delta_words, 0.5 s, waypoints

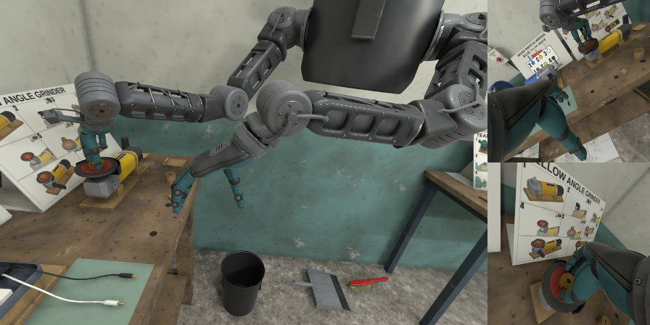R -371 296 547, -3 100 2, -65 -4 76, 41, tips 14 19 124, 23 74 125, 6 76 125, -10 42 60. L -37 263 365, 0 100 0, 100 0 4, 96, tips 15 12 123, 21 -106 124, 4 -106 125, -13 -107 122. Base. Camera 427, 4 43 90, 99 -10 0

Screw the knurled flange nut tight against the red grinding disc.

R right 3 down 1 ccw 67 close 22t502518496i499492498m500492498r500499503 L down 1 ccw 1 B500500501
